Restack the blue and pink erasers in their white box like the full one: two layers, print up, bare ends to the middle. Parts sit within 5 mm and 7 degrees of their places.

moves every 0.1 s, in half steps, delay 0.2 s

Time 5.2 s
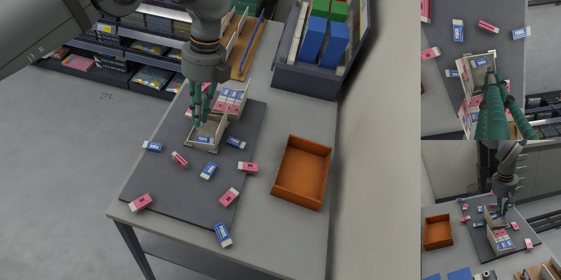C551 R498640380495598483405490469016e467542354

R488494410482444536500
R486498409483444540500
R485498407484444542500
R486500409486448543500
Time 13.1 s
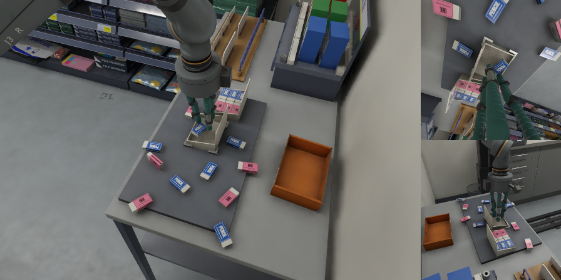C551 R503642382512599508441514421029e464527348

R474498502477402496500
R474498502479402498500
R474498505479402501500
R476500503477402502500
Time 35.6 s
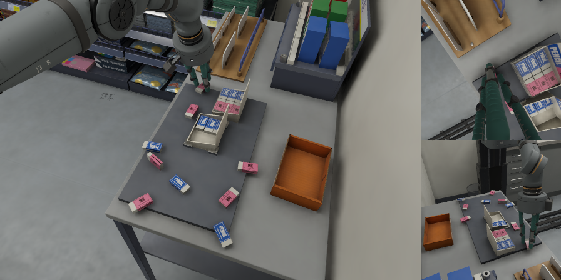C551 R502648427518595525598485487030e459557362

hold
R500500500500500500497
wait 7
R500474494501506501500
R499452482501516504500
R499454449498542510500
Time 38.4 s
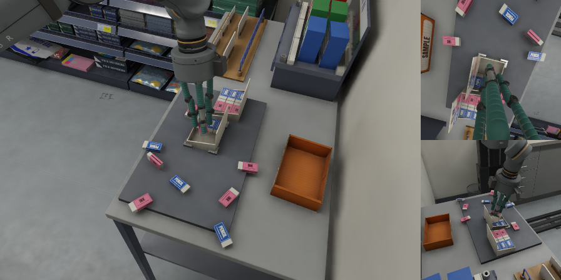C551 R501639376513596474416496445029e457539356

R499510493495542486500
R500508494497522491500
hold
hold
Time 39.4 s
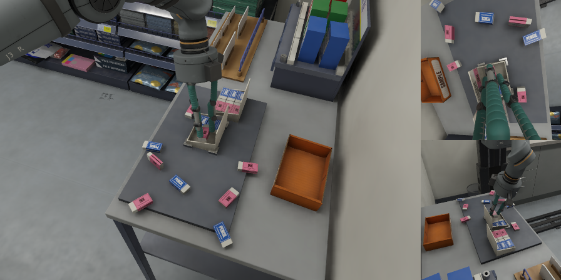C551 R502641373512593465402507484029e458547359

R499512499
R499516496
R497520497
R500518500
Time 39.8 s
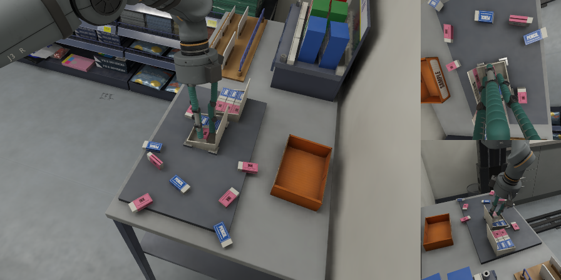C551 R502642373512593465402507484029e458549359

R501512501
R500506500500500500508
R500502500
hold
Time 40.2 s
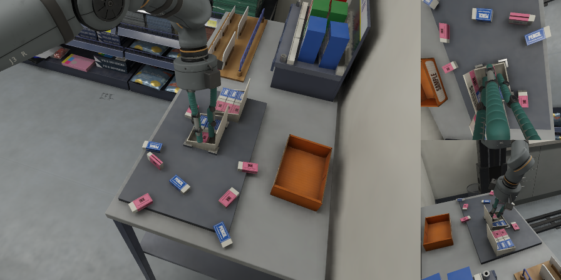C551 R502646373512593465402507484029e458551359

hold
hold
R499492501
R499484501
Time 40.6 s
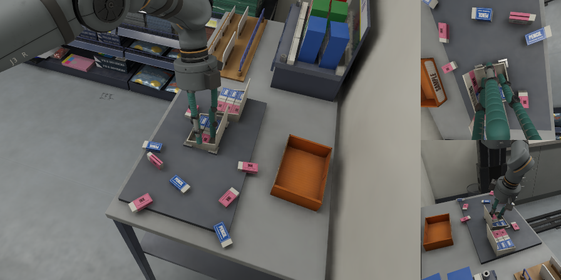C551 R502646373512593465402507484037e458551359

R499488501
hold
R501500501
hold
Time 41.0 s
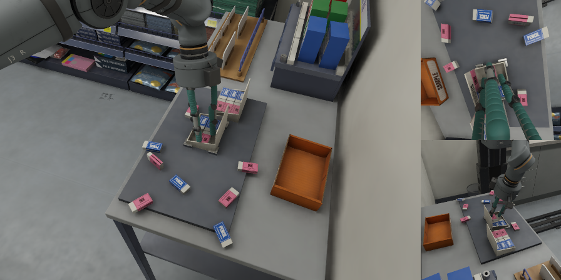C551 R501644373512593465402507484037e458550359

R500496500
R498476504
R497450508
R498424507501498501500
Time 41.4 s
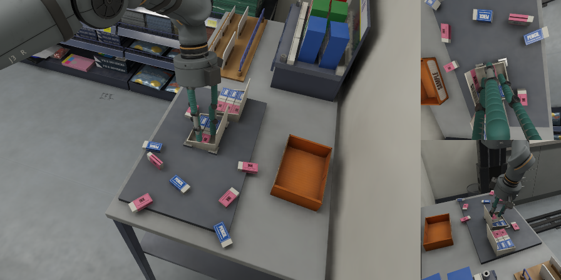C551 R501644373512593465402507484037e458550359

R503412497504492504500
R518434461514478509500
R531466422521466513500
R539486401524460511500
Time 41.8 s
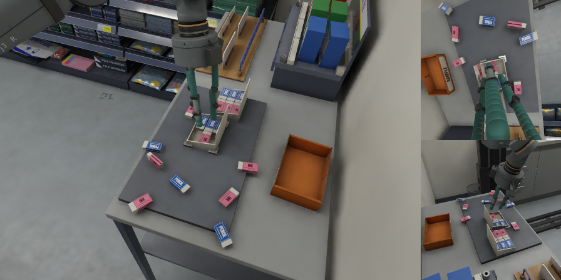C551 R501629374512594468402506481037e456539357

R542496401525458509507
R540500402524456508500
R543504403524456505500
R540516405524458502500
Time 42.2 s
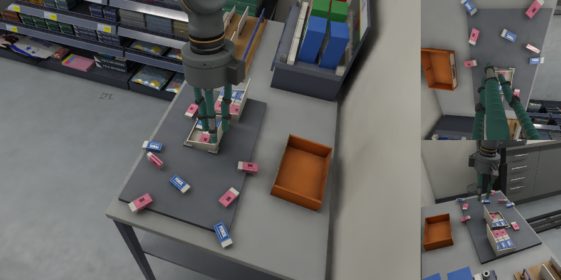C551 R509624355511599488411505454037e459520338

R536532415521462499500
R523562446513476499500
R509584478506488500500
R500578497
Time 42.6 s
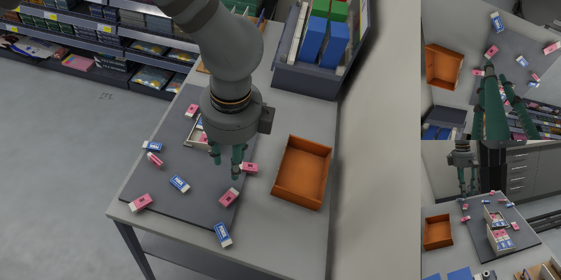C551 R517628335511599508429514431044e468515318

R500556500
R500528500
hold
R499500501
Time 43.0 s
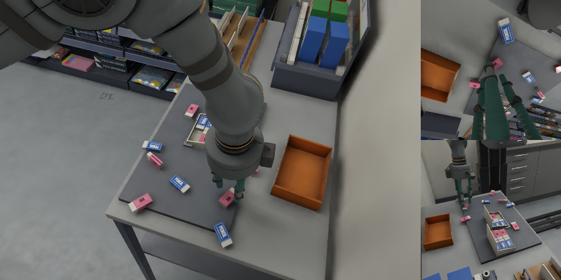C551 R519644332510599511433515427044e475525316

hold
hold
hold
R500510500
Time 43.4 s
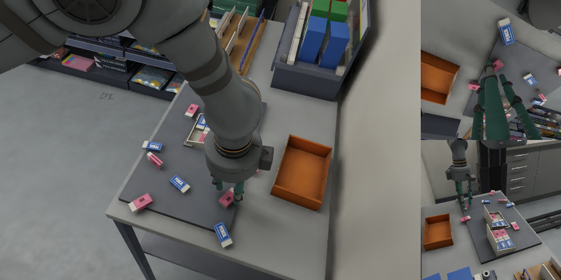C551 R518645332510599511433515427044e476526316

R500518500501500499500
R503518500
R500512500
R500506500
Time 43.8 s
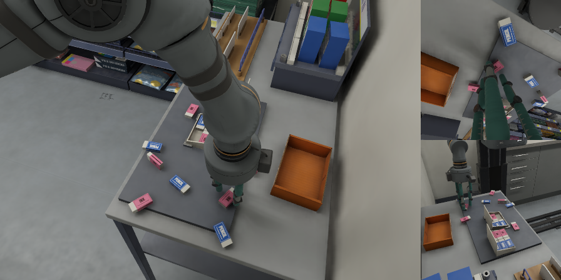C551 R519647331511599512433516428044e476527316

hold
hold
R500500500500500500483
hold
hold
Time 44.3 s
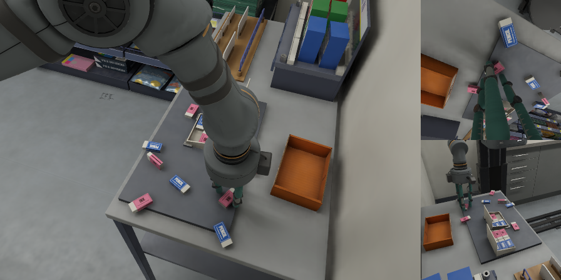C551 R519649331511599512433516427044e477528316

hold
hold
hold
hold
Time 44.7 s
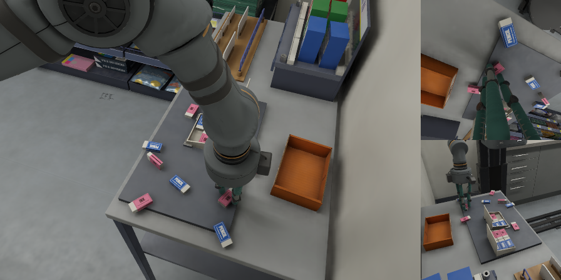C551 R519649331511599512433516427029e477528316

hold
R497476506500498500500
R488454514500496500500
R465456541500492500500
R442472567499488501500
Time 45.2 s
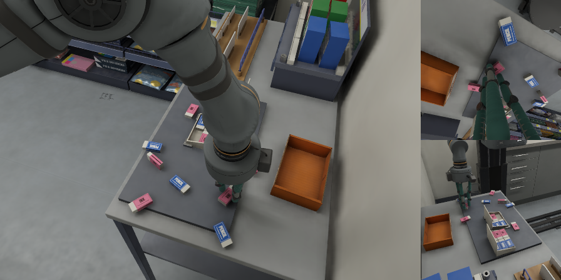C551 R518645332511599512434516427029e476527316

R431488581499484501500
R429496585499482501500
R433500590500480500500
R446500594500478500500
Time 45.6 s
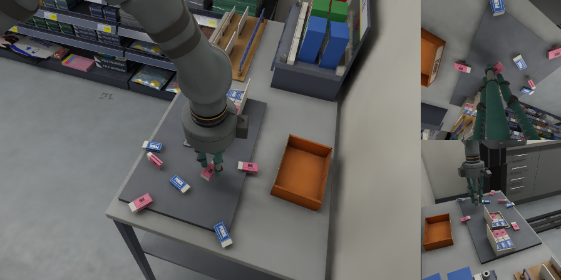C551 R506640347509599513441516421029e467521324

R471500598500474500500
R495502597501472501500
R506508577501478501500
R508512550503484500500
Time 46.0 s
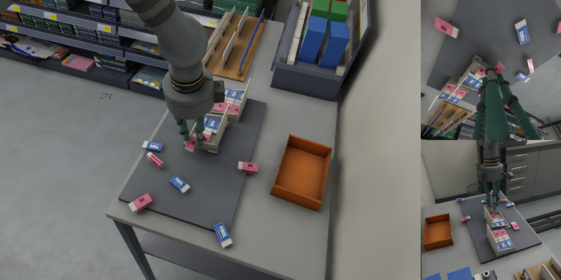C551 R497640368507599513457515411029e459522337

R505508526503492500500
hold
hold
hold
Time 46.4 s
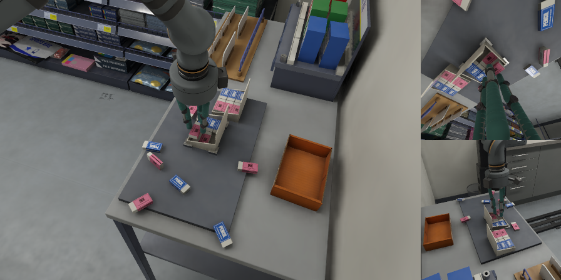C551 R498642378505599514466515407029e460527343

hold
hold
hold
R500504500
R500508497
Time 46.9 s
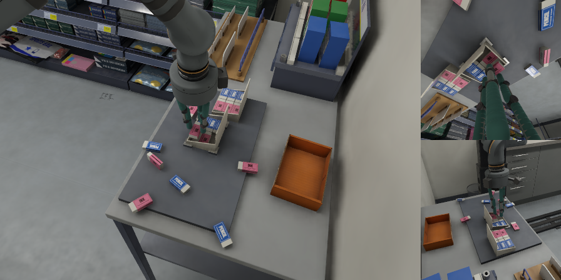C551 R498642378505599515465516407029e461527343

R500514497
R499516496
R500514497
R501510499
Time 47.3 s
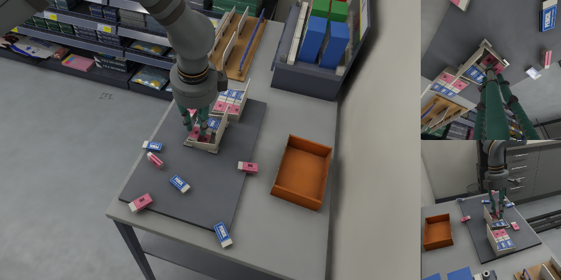C551 R498644377505599515465516407029e461528343

R517506495
R530504491500500497500
R526506490494500481500
R512510495488500467508e444504522
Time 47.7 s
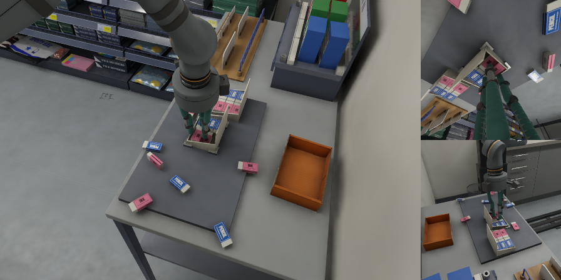C551 R500646376505599515465516407029e463530343

R498506504491500476500e450508519
hold
hold
R506500497500500500500
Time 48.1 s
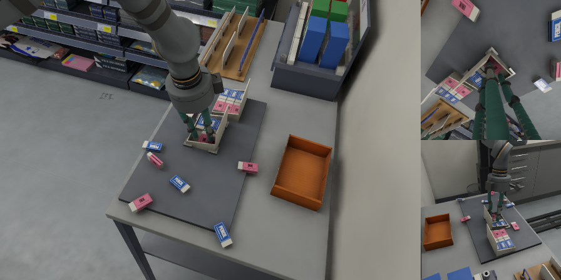C551 R502647376521597509468516407037e456531346

R506500497
R510498496
R510500496
R507500499
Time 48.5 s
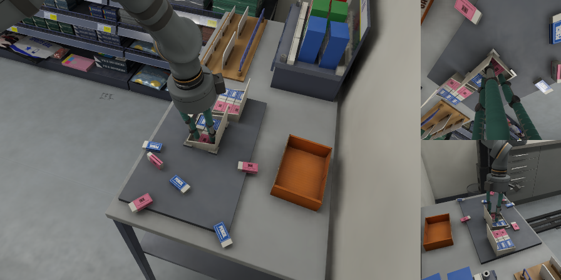C551 R504647375521597509468516407037e456531346

R500500500
R496498501
R493490501
R494484500
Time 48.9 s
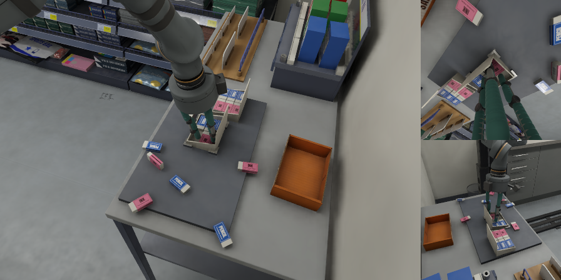C551 R504647375521597509468516407037e457532345

R497488500
hold
hold
R499474499
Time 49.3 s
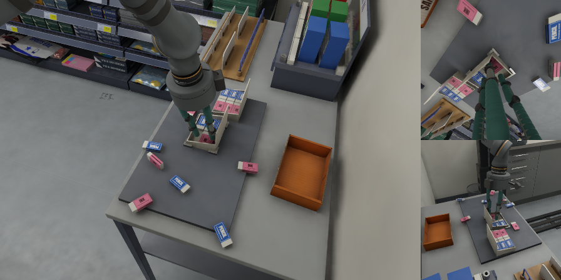C551 R503645375521597509468516407037e456530345

R493446496500496500500
R486428483494478500500
R481426468489454502500
R479452454484430504500
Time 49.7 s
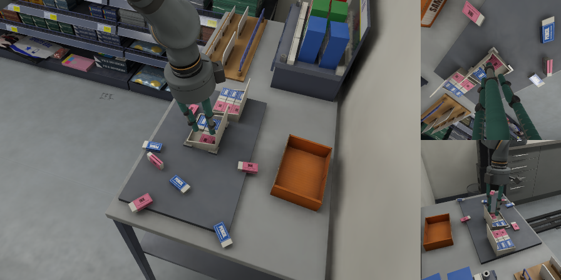C551 R502637374521597510471515405037e454525344

R482484446480414505500
R493500446480408505500
R515502451483406508507
R552502459484406509500
